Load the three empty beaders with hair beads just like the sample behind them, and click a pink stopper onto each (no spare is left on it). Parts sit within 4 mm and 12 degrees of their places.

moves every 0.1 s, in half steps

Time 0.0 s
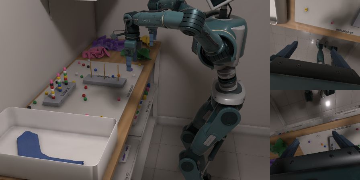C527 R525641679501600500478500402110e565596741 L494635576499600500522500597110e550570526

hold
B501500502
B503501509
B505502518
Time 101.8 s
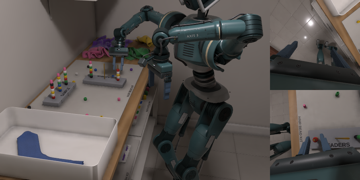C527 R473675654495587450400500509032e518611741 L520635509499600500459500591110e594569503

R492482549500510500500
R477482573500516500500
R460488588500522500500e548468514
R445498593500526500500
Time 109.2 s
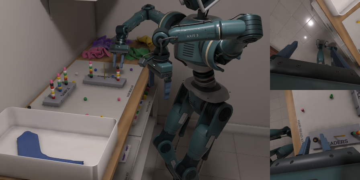C527 R473671653490586451402500520033e520609742 L520635509499600500459500591110e594570503

hold
hold
R505492487
R507488467
R508498438
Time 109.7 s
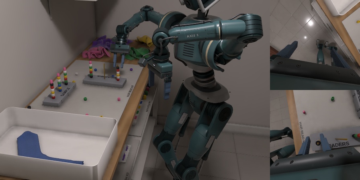C527 R474669650490586451402500520033e518611741 L520635510499600500459500591110e594570503

R507512416
R506522407500504500500
R504526409500508500500e428572434
R504530411500516500500e434564432
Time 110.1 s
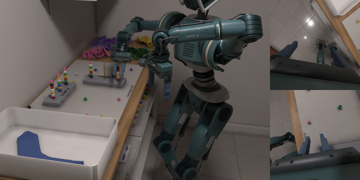C527 R475674628488587452403500524033e502627730 L520635510499600500459500591110e594569503

R504534411500522500500
R503540415500524500500
R502544421500526500500
R503548435498524500500
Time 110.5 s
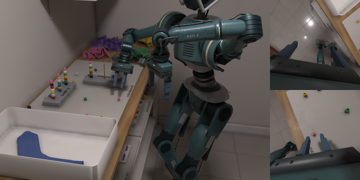C527 R476682612480587454408500539033e491641712 L520635509499600500459500591110e594569503

R501546453498518500500
R499538473500512500500
R500528490500508500500
R500514498
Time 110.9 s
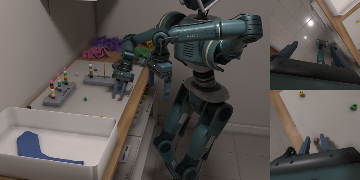C527 R476691605476587457413500549033e490649704 L520635509499600500459500591110e594569503

R500504500
hold
hold
R500520500
R498536500
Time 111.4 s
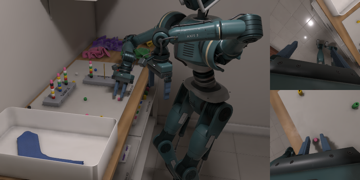C527 R476694605476587456413500549033e491650704 L520635509499600500459500591110e594570503

R498532500
R498516500500500500474
R500506500
hold
